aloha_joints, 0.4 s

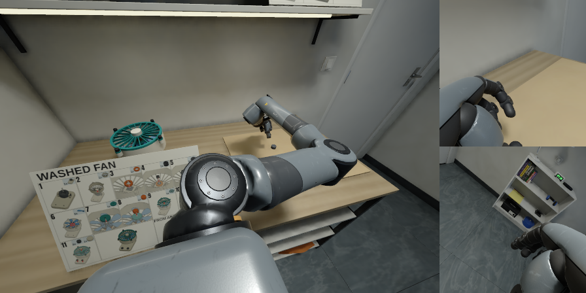R joints -66 102 85 143 85 -67 57, 436 -267 267, 0 0 -100, 100 1 0, 96, tips 17 -13 122, 29 106 123, 6 107 125, -18 107 121. L joints 81 17 107 89 -38 -68 -26, 493 656 95, 47 -18 -87, -42 -91 -3, 19, tips 17 -22 108, 26 -70 109, 6 -44 74, -13 -40 66. Torso joints 582. Base. Head 76 40. Camera 71 83 547, 19 75 -64, 97 -24 0
[1.409, 0.304, 1.870, 1.558, -0.657, -1.188, -0.455, 0.19, 0.017, -0.022, 0.108, 0.026, -0.070, 0.109, 0.006, -0.044, 0.074, -0.013, -0.040, 0.066, -1.150, 1.774, 1.480, 2.502, 1.483, -1.176, 0.988, 1.00, 0.017, -0.013, 0.122, 0.029, 0.106, 0.123, 0.006, 0.107, 0.125, -0.018, 0.107, 0.121, 0.582, 0.000, 0.000, 0.000, 1.327, 0.690]

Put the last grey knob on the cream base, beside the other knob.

[1.372, 0.212, 1.918, 1.533, -0.595, -1.078, -0.439, 0.20, 0.017, -0.022, 0.108, 0.026, -0.071, 0.109, 0.006, -0.044, 0.075, -0.013, -0.040, 0.066, -1.150, 1.773, 1.481, 2.501, 1.485, -1.177, 0.987, 1.00, 0.017, -0.013, 0.122, 0.029, 0.106, 0.124, 0.006, 0.107, 0.125, -0.018, 0.107, 0.121, 0.581, 0.000, 0.000, 0.000, 1.327, 0.691]
